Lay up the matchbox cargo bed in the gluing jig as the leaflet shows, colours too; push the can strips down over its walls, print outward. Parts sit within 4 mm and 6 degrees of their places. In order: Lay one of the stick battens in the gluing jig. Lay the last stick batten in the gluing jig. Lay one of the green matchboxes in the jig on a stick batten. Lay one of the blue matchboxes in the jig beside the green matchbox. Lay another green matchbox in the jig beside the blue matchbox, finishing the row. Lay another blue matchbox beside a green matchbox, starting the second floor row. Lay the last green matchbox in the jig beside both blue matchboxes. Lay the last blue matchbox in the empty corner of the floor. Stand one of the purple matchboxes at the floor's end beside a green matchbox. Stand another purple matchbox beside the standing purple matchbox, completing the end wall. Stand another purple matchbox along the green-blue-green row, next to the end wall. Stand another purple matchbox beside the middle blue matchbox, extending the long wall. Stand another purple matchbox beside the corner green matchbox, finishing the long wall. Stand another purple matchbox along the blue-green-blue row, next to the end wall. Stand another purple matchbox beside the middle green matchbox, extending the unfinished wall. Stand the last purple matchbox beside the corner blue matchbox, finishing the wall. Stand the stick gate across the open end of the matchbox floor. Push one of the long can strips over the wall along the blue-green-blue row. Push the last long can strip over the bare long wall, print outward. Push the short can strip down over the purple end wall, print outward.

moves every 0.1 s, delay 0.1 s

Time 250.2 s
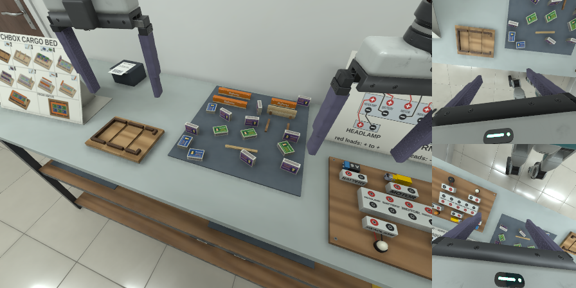C547 R561564306500600500401500512128e621508261 L455558343500600500599500488128e402502291 E507547

hold
B500500503
B500500512
B500500523
L499500500 B500500534
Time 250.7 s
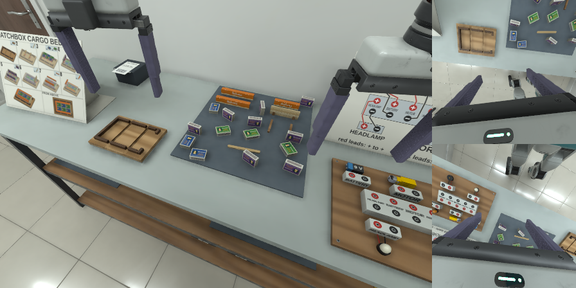C547 R561564306500600500401500512128e621508260 L455557343500600500599500488128e403502292 E507547

B500500544
R499500501 L499500500 B500500554
B500500561
R499500500 L499500500 B500500567
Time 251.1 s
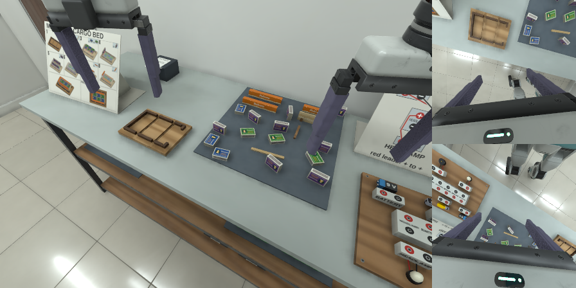C547 R561564306500600500401500512128e621508259 L455557343500600500599500488128e404502294 E507547

L499500499 B500500572
B500500575
B500500576
B500500575
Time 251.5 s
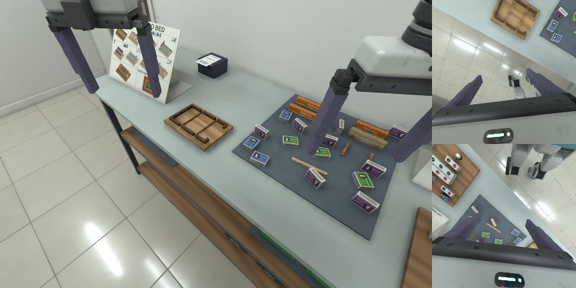C547 R561564306500600500401500512128e622508258 L455558342500600500599500488128e404502294 E507547

L500500500 B500500573
B500500569
B500500563
B500500556
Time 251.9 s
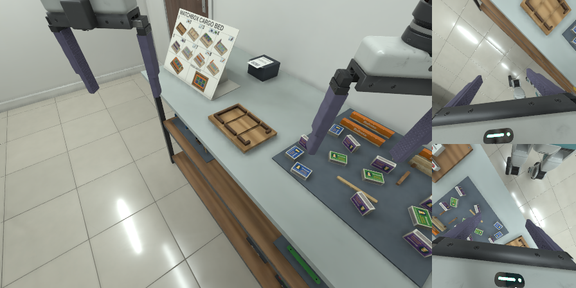C547 R561564306500600500401500512128e622508259 L455558343500600500599500488128e404502293 E507547

B500500548
L501500500 B500500538
B500500527
B500500515
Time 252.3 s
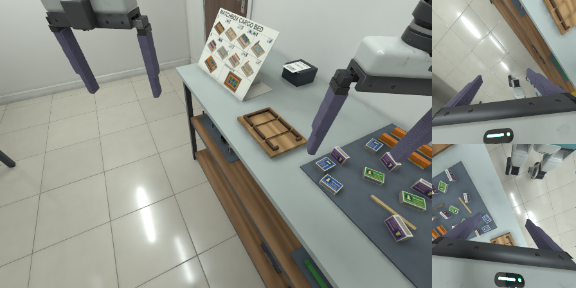C547 R561564306500600500401500512128e621508260 L455558343500600500599500488128e402502292 E507547

R501500499 L502500500 B502500506
B510500507
R501500501 L501500501 B523500515
R500501503 B536501524
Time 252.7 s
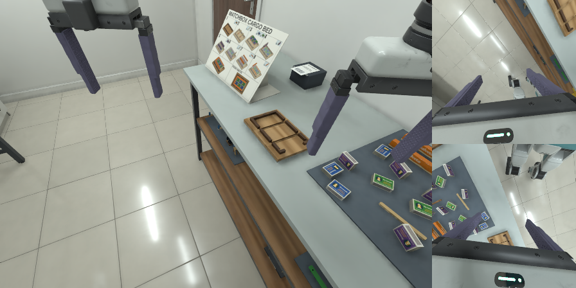C547 R561564306500600500401500512128e620508260 L456557343500600500599500488128e402503292 E507547

L498502503 B547502531
R499501502 B555502537
B559502539
B559502539
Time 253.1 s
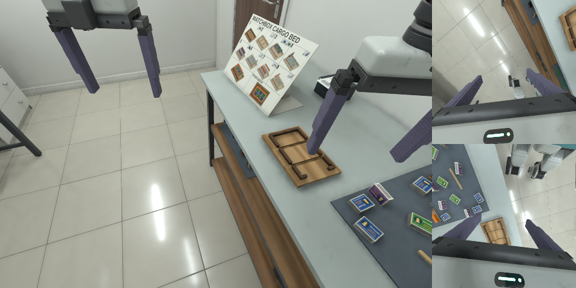C547 R561564306500600500401500512128e621508256 L455557343500600500599500488128e402502290 E507547

B556502537
B548501533
B537501525
B525501517
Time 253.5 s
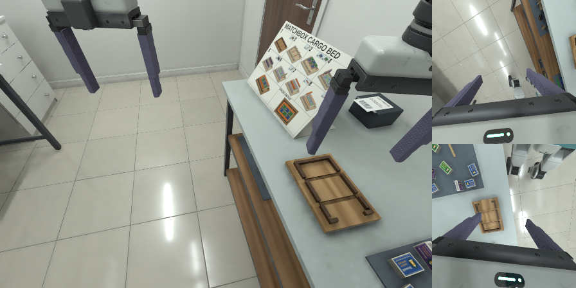C548 R561564306500600500401500512128e621508258 L455558342500600499599500488128e402502289 E507547

R501499497 L501499498 B511500508
L501499499
hold
hold
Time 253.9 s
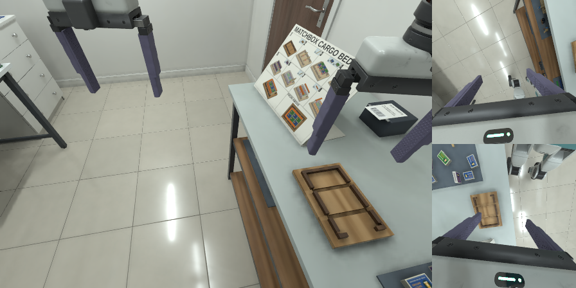C547 R561564305500600500401500512128e621508261 L455558343500600499599500488128e402502291 E507547

hold
hold
hold
hold
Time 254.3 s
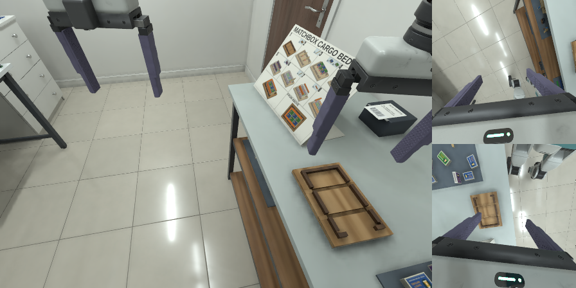C547 R561564306500600500401500512128e621508261 L455558343500600500599500488128e402502291 E507547

E487501
E462503
E429506
E397509
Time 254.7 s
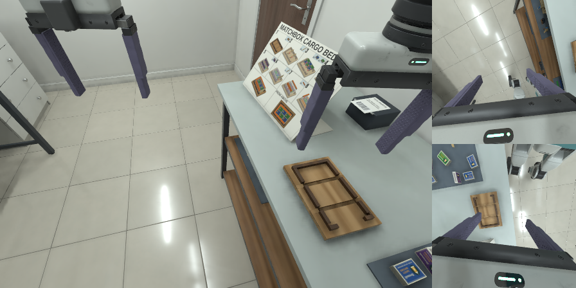C548 R554564311500600500400500503128e617508272 L446557338500600500600500497128e397502282 E501547

E374511
E363512
E366511
E383510
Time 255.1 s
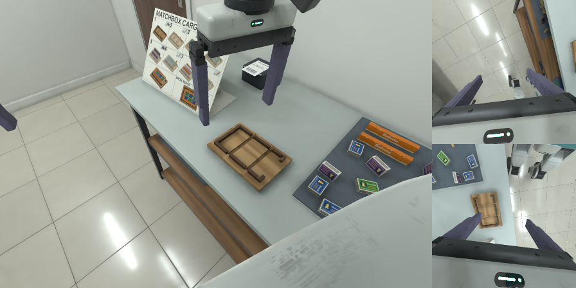C550 R513563326500600500409500458128e587507320 L404557302500600500591500542128e385502230 E475550

E411507
E447505
hold
hold
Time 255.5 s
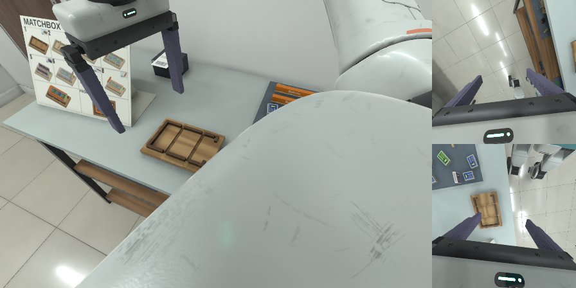C552 R471563322500600500437500423128e540507348 L383556253500600500564500577128e398501180 E449552

hold
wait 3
E502499
E519497
E548493
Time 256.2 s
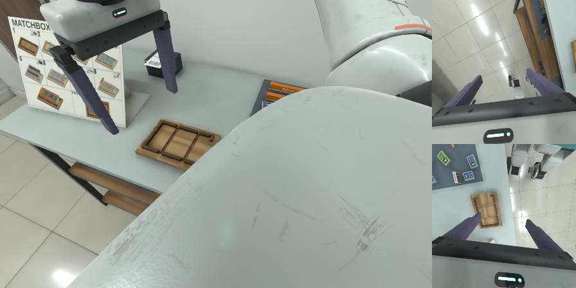C552 R470563321500600500438500422128e539507349 L383556251500600500562500578128e398501179 E448552

E578490
E596487
E593488
E570491
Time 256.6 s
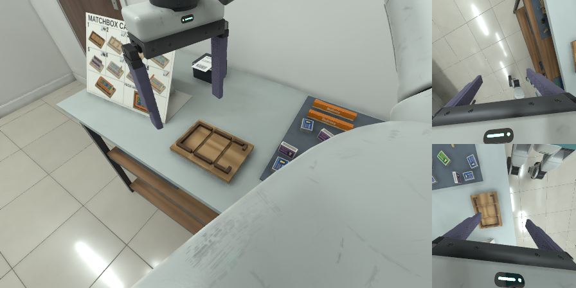C550 R495563326500600500419500442128e569507334 L392557282500600500581500558128e388501208 E464550

hold
hold
hold
hold
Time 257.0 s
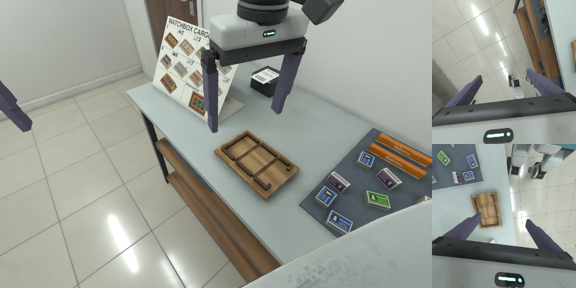C548 R518564325500600500407500463128e591508315 L407557307500600500593500537128e385502236 E478548

hold
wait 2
R508503499500505500500
R517506497500512500500
R528510495500519500500
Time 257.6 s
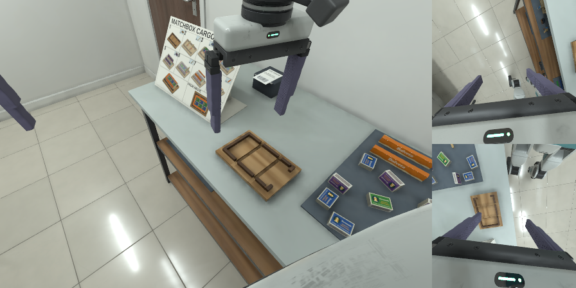C548 R520564325500600500406500466128e593508314 L408557307500600500593500537128e386502236 E478548

R537514494500525500500
R543516493500530500500
R546516493500531500500
R546517493499531500500
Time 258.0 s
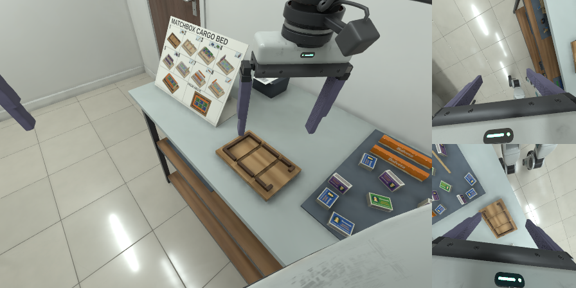C548 R535570322500600500400500502128e608515307 L408557307500600500593500537128e385502236 E478548

R546517493499532499500
R546517493499532499500
R546517493500531499500
R546517491500531499500
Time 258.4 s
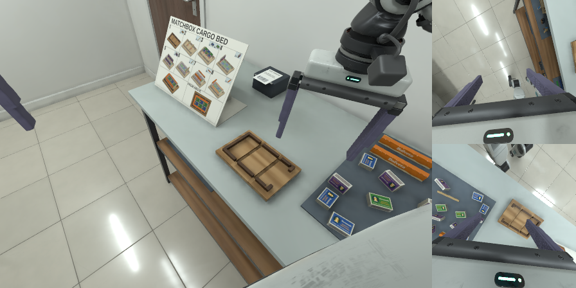C548 R555578319499600500413499549128e624527292 L408557307500600500593500537128e385502236 E478548

R545518489500532499500
R543519488500532499500e517531455
R542519486500531499500e512532454
R541520483500531500500e509525447
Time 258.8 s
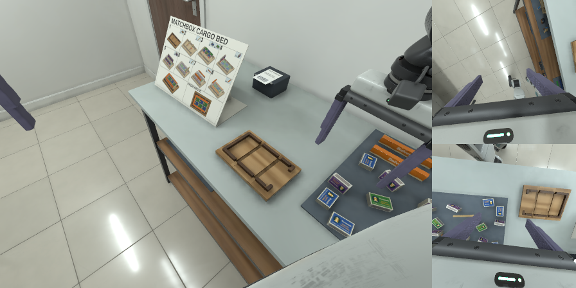C548 R573585315500600500442500581128e634540272 L408557307500600500593500537128e385502236 E478548

R540521480499531500500e507510443
R539522477499531499500e504498440
R537522476500531499460e499489440
R535522475500531499460e495483443
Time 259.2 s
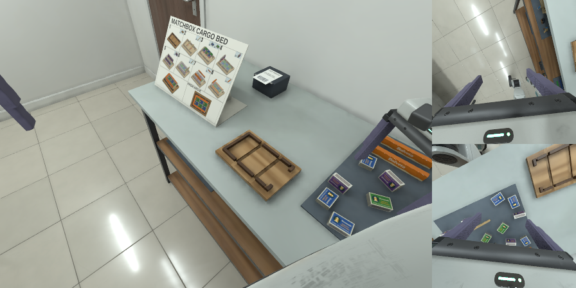C548 R593595305499600500493500600128e637546247 L408557307500600500593500537128e385502236 E478548

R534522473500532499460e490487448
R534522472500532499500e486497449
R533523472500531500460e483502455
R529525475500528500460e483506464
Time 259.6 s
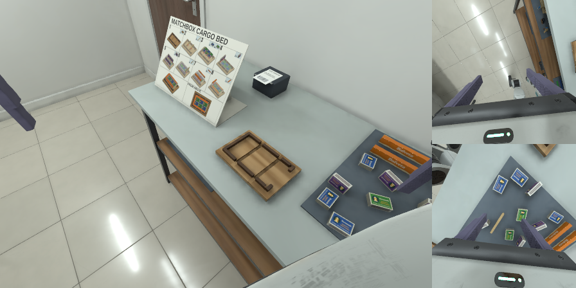C548 R609605293500600500541500591088e633542222 L408557307500600500593500537128e385502236 E478548

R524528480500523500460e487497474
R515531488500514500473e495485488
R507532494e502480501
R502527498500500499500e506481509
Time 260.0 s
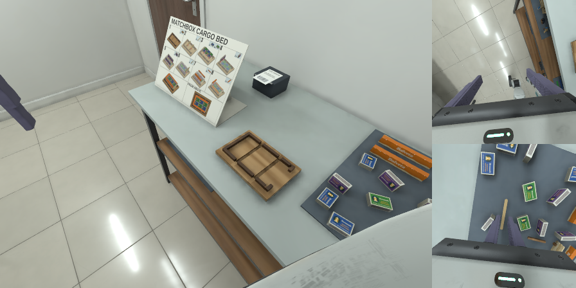C548 R619618285499600500570501572022e627540211 L408557307500600500593500537128e385502236 E478548

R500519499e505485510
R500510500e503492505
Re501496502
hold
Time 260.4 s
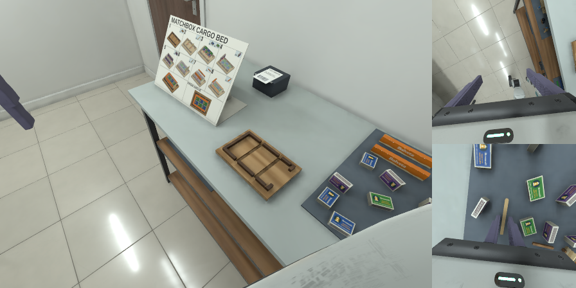C548 R620626284500600500570500572022e629533214 L408557307500600500593500537128e386502236 E478548

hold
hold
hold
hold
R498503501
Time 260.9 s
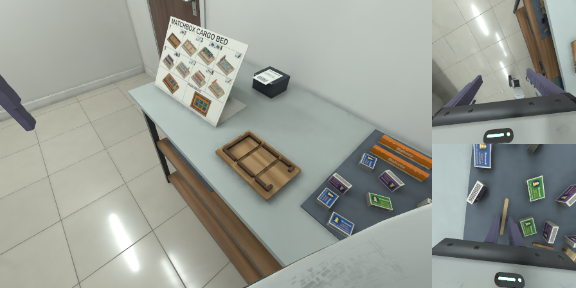C548 R620627284500600500570500572022e629533214 L408557307500600500593500537128e385502236 E478548

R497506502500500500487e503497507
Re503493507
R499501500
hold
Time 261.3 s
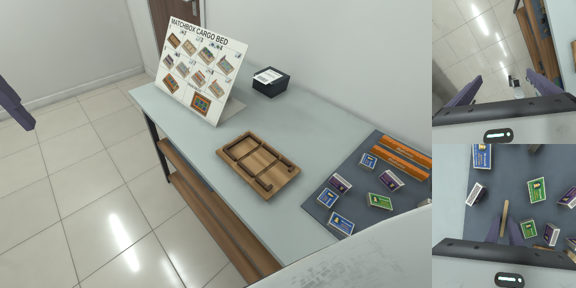C548 R619629284500600500570500572022e630532216 L408557307500600500593500537128e385502236 E478548

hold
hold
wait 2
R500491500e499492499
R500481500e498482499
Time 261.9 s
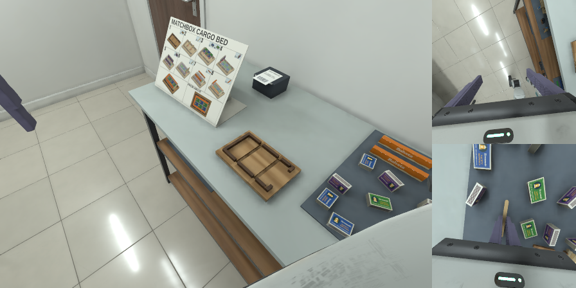C548 R619629284500600500570500572009e630532216 L408558307500600500593500537128e385502236 E478548

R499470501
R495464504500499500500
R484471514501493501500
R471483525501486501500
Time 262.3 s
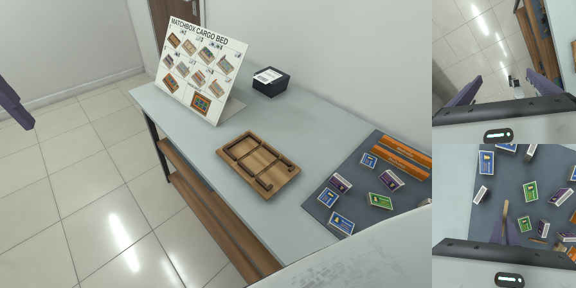C548 R618616285500600500569500572010e629524215 L408557307500600500593500537128e385502236 E478548

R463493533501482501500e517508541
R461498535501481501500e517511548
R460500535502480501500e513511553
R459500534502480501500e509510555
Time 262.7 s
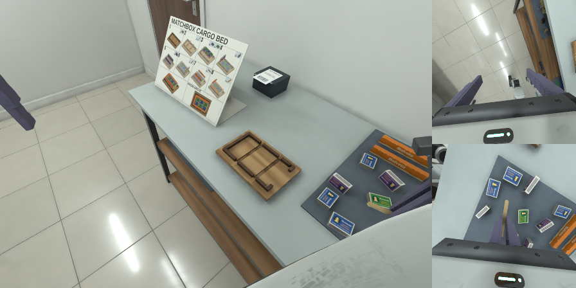C548 R605611296499600502552499585010e635527231 L408557307500600500593500537128e385502236 E478548

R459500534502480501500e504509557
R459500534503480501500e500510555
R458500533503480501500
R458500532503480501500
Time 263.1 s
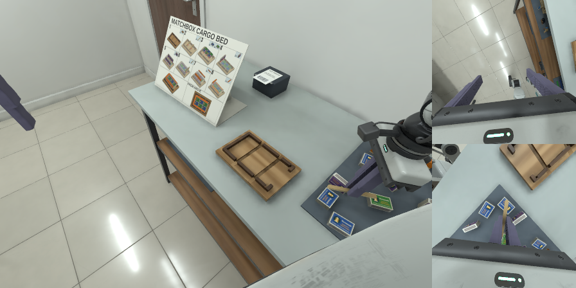C548 R585611313497600504520497598010e637531256 L408557307500600500593500537128e385502236 E478548

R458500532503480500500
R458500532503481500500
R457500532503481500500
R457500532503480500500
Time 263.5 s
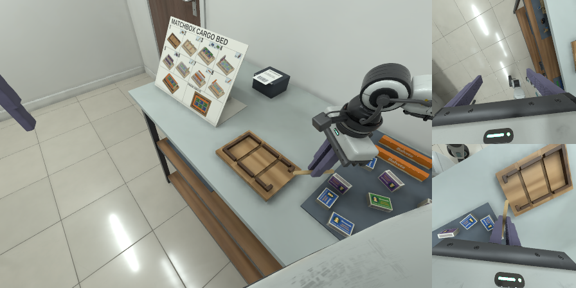C548 R566612328495600506489493599010e631536281 L408557307500600500593500537128e385502236 E478548

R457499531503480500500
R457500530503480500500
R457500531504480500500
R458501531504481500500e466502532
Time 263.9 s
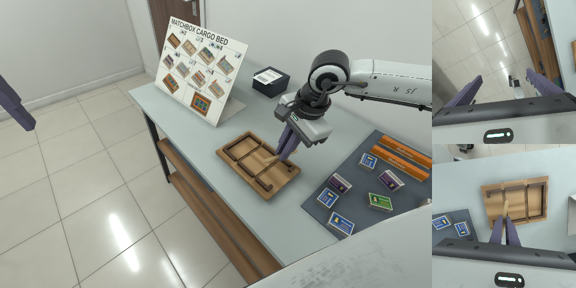C548 R549612340494600508463490592010e617540301 L408557307500600500593500537128e385502236 E478548

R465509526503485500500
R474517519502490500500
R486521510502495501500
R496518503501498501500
